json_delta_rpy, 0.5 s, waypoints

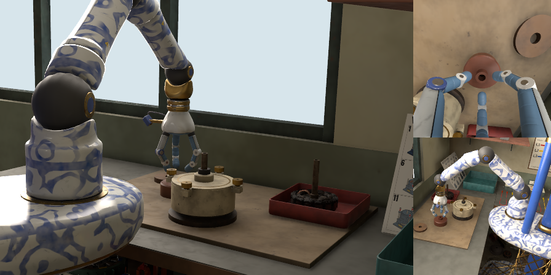R 503 271 91, 0 -1 -100, 100 2 0, 44, tips 0 -30 147, 26 15 146, -26 15 146. Base. Camera -406 -1039 473, 60 78 -19, 80 -60 3

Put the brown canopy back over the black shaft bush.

{"arm": {"position": {"x": 1.2, "y": -1.3, "z": -31.2}, "rotation": {"roll": 0.1, "pitch": -0.2, "yaw": -0.1}, "thumb": {"thumb_x": 0.0, "thumb_y": 0.1, "thumb_z": -0.2}, "index": {"index_x": -0.5, "index_y": 0.1, "index_z": 0.1}, "middle": {"middle_x": -0.1, "middle_y": 0.4, "middle_z": -0.2}}, "base": {"forward": 0.0, "left": -0.1, "turn_left": 0.0}}
